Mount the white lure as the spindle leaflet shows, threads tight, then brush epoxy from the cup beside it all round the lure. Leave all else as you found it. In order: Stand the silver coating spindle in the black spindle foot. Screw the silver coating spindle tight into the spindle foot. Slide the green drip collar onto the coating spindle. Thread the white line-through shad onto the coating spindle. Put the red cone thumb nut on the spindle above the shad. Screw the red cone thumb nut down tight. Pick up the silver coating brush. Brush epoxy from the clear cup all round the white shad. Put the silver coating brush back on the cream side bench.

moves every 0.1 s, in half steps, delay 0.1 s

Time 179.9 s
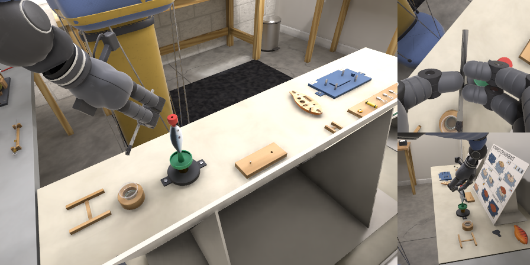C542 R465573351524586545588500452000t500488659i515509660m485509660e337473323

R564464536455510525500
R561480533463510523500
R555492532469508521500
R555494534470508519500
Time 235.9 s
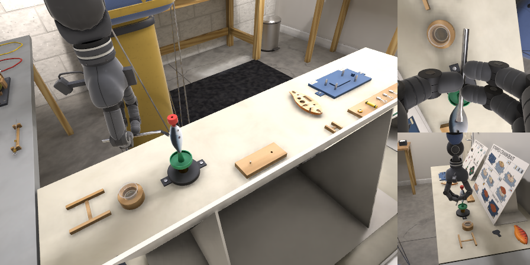C542 R454584346500600500484500599000t500488659i515509660m485508660e363447321

R496484501
R482494501
R468488499501510502500
R466476497501524504500
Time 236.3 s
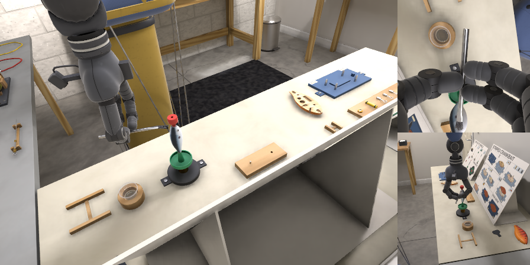C542 R452582346500600500485500599000t500488659i515509660m485508660e361444322

R481470499500552508500e493486504
R501470502502578514500e523486500
R514474506505594517500e534494497
R519482507507596519500e537492498
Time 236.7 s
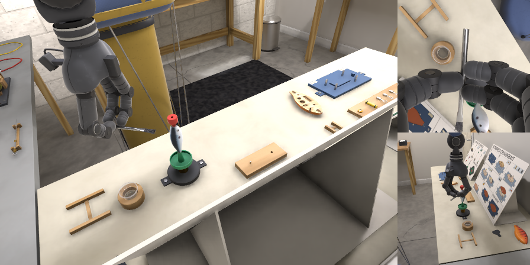C542 R449576345494600503529499596000t500488659i515509660m485508660e359442323

R516500504517592524500e542510494
R513518503530588531500e544540488
R510530499542584532500e526572482
R510534497549580528500e499590482
